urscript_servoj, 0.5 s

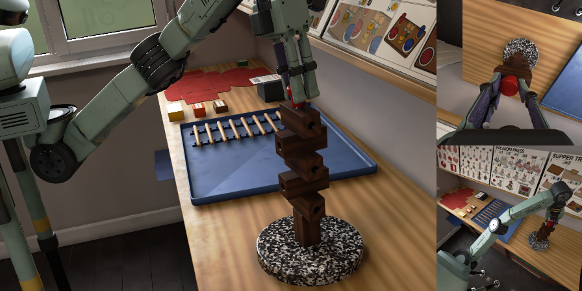R joints 21 124 75 34 80 114 -73, 674 -421 326, 8 -18 -98, -18 97 -19, 33. Torso joints 587. Base. Camera 384 -1121 564, 19 90 -39, 96 -26 -13
servoj([0.3651, 2.1580, 1.3046, 0.5893, 1.3995, 1.9938, -1.2793])
rq_move(186)
set_torso([0.587])
set_base([0.000, 0.000, 0.0000])

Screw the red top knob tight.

servoj([0.3496, 2.1485, 1.2747, 0.6181, 1.4164, 1.9844, -0.1319])
rq_move(201)
set_base([0.000, 0.000, -0.0001])
